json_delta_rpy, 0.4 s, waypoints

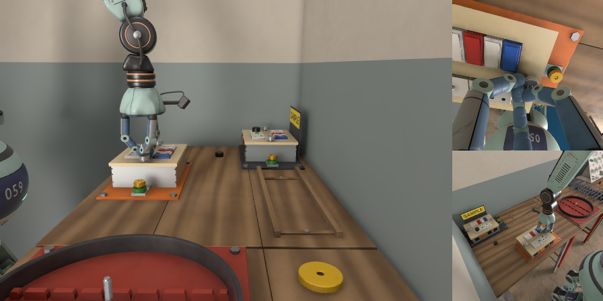R 345 33 77, 0 0 -100, -38 -93 0, 10, tips 0 -12 144, -11 4 133, -9 -11 138. Base. Camera 464 -719 271, 8 97 -24, 100 -8 0

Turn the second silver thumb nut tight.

{"arm": {"position": {"x": -1.5, "y": -3.7, "z": 0.1}, "rotation": {"roll": -0.1, "pitch": -0.1, "yaw": -6.5}, "grip": 0.00, "thumb": {"thumb_x": 0.0, "thumb_y": 15.5, "thumb_z": -5.5}, "index": {"index_x": 5.0, "index_y": -7.0, "index_z": 4.1}, "middle": {"middle_x": 17.6, "middle_y": 5.7, "middle_z": -2.7}}, "base": {"forward": -0.2, "left": 0.0, "turn_left": 0.0}}
